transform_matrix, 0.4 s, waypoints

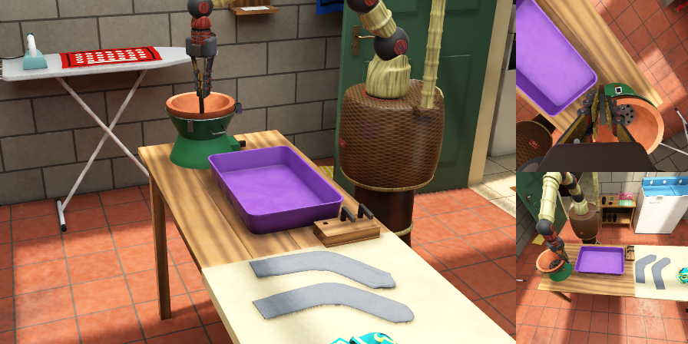R 758 84 305, 0 0 -100, 84 -55 0, 11. Base. Camera 1140 2061 926, -25 -87 -42, -96 28 1
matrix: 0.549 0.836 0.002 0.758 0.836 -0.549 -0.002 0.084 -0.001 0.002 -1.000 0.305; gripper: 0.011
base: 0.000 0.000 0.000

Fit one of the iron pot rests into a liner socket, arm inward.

matrix: 0.423 0.906 0.001 0.774 0.906 -0.423 -0.005 0.052 -0.004 0.003 -1.000 0.302; gripper: 0.000
